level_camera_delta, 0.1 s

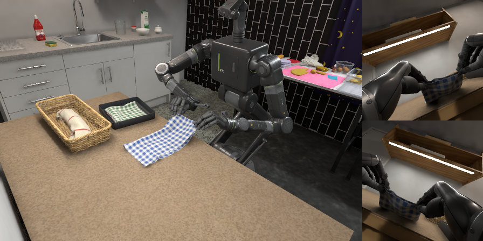R 3 536 998, -36 33 -87, -24 -94 -25, 0, tips 14 38 125, 23 48 125, 4 49 126, -13 47 122, -28 49 109. L 91 536 902, -91 32 -27, 27 94 21, 0, tips 15 -40 126, 22 -52 126, 4 -51 127, -13 -47 121, -28 -49 109. Base. Camera 603, 2 50 87, 100 -4 0

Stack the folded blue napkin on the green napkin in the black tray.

R491480493505500495500t503519493i497491496m501493496r500500500l500500500 L491480493505500493500t502477492i498514494m501509496r500500500 B500500500
